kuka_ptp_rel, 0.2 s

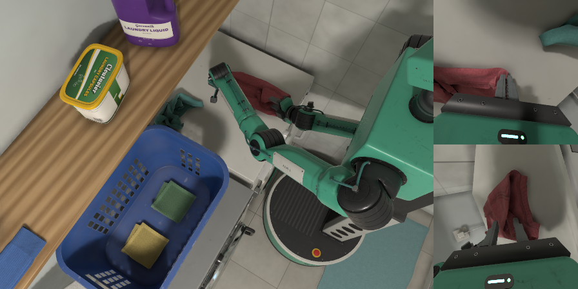R joints -22 -6 -18 109 -56 -48 -35, 457 -176 34, 77 -33 -55, -51 20 -84, 34. L joints 49 -15 -41 35 29 -75 -57, 678 -113 40, 4 -18 -98, 100 -1 4, 3. Torso joints 842. Base. Camera 293 577 1403, 19 -31 -93, -87 -49 -2

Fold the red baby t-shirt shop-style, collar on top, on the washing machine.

R: PTP_REL {A1 0.80, A2 0.25, A3 0.39, A4 -0.48, A5 0.78, A6 0.00, A7 -0.34}
L: GRIP(0.0)
